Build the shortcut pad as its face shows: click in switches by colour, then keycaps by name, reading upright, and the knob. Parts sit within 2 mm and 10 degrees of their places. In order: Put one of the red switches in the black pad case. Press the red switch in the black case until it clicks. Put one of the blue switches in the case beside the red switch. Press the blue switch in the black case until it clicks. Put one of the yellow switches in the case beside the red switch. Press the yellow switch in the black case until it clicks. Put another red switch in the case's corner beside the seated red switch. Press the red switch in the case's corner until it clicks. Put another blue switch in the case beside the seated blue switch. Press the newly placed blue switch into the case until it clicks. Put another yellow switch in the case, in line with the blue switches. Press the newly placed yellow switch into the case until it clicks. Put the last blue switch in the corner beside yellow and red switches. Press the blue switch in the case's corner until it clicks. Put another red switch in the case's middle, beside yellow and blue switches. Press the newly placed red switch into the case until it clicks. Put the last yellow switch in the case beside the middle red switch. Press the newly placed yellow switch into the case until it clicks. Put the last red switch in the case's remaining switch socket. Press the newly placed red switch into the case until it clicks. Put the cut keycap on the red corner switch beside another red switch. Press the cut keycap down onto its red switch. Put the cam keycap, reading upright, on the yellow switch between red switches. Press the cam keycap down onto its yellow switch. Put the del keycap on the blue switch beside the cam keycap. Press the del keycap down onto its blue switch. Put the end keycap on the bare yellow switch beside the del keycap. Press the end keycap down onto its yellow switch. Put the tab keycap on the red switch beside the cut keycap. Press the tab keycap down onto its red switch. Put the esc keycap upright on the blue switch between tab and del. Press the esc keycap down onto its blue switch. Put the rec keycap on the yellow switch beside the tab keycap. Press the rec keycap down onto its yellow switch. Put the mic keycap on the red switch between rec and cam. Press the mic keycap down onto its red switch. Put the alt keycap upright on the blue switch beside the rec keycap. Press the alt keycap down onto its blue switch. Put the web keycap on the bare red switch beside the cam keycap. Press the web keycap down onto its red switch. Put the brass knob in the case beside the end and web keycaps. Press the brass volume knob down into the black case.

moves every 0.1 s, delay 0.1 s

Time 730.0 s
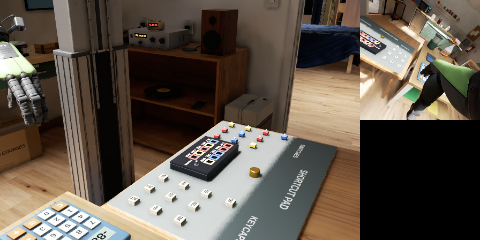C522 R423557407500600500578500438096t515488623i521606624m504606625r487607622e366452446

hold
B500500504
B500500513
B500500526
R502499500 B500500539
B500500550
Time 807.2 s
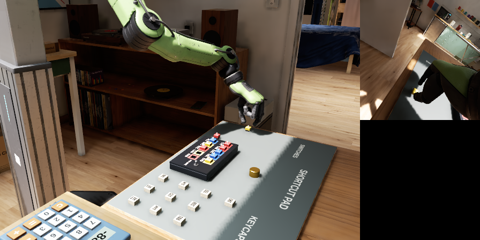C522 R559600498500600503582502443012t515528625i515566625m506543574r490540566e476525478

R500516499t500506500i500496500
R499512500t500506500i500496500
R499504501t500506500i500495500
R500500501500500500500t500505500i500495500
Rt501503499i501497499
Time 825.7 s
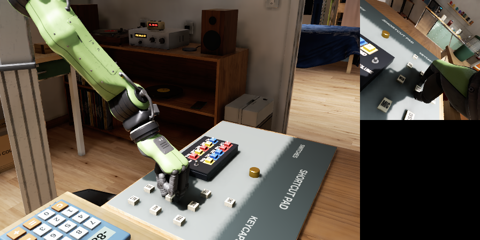C522 R497605403498600496582500443008t515530625i515561626m506543574r490540566e431500422

R499502501t501505499i501494498m500500499r500500499
Rt501507498i502492497m500500497r500500497
Ri501492498
R499500501t500507498i501491498m500500497r500500497
R499491501499500501500m500500497r500500497
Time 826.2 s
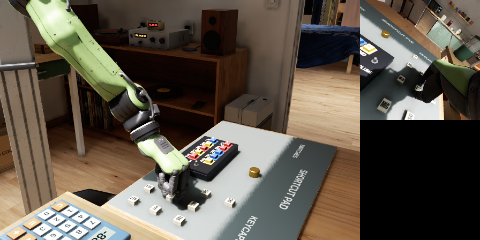C522 R497605403498600496582500443006t515531624i515560626m506543572r490540563e431500422

R500481502498499502500m500500497r500500497
R505470509496499501500
R511467518495499501500m500500497r500501497
R518477530496499498500
R523490538498500497500
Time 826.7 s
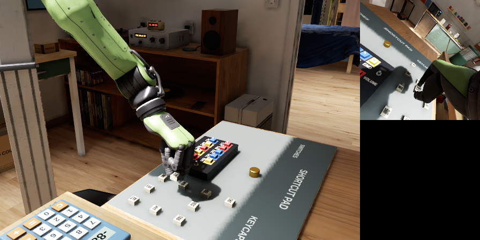C522 R500592408497599490583497444006t515531624i516559626m506544567r490541559e437487416

R526496540499500496500m500501498r499501499
R527498540500500497500
R528499541501500497500
R529499541
R529499540501500499500
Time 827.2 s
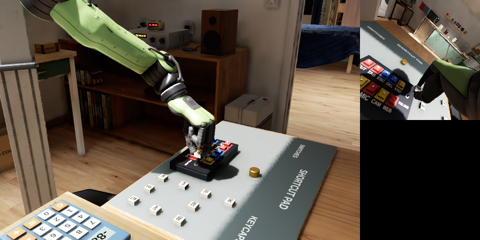C522 R515591430503599489583492444007t515531624i516559626m506545565r489542558e437500423

R529498540502500500500
R529498540502500500500
R528499538503500501500
R524501534503500502500
R520503529503500502500
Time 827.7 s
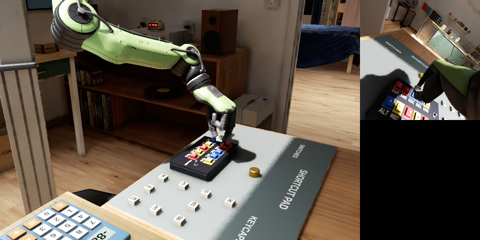C522 R531590451502600493582495444007t515531624i516559626m506545565r489542557e443519439

R514508519502500502500
R508512510502500502500
R503509504
hold
R499500500500500500500
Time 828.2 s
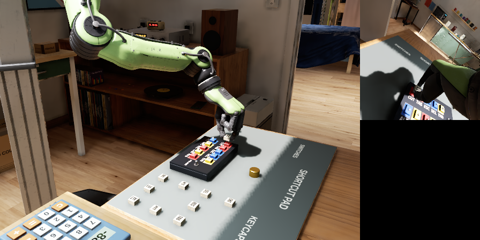C522 R536594459498600497583500444007t515531624i516559626m506545565r489542558e448526450

hold
hold
R500501499
R500502498
R500504499
R500505499
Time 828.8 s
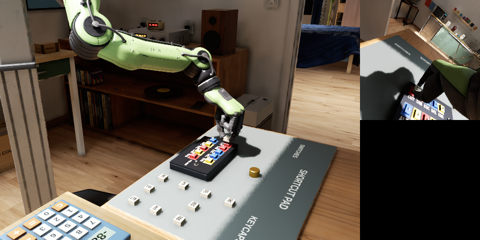C522 R536595458498600497583500444007t515531624i516559626m506545565r489542558e448526450

R500504500500501500500
hold
R500500500500500500500
hold
Rt501505499i501495498
Rt500502500i500498500
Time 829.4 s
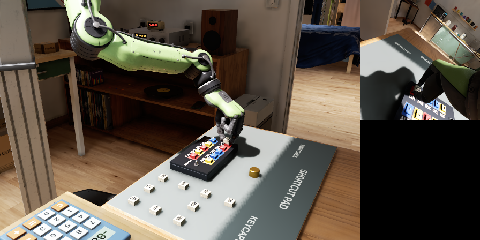C522 R536596458498600497582500443007t515531624i516559626m506545565r489542558e449526451

Rt500499500i500501500
Rt500498500i500502500
Rt500497500i500503500
Rt500496500i499504500
Ri499507500m500499503r500499504
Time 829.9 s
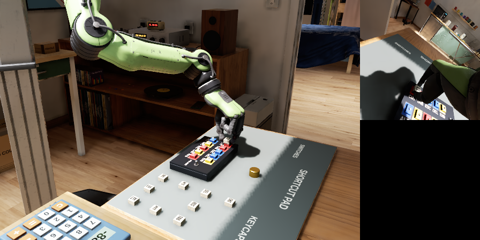C522 R536596458498600497582500443010t515528625i516561626m507545565r489542558e449526451

Rt500500499i499505500m500499505r500499505
Rt500501500m500501504r501499506
Ri500500499m500501504r501499504
R500499500m500500502r500499503
R499496501m500500502r500500502
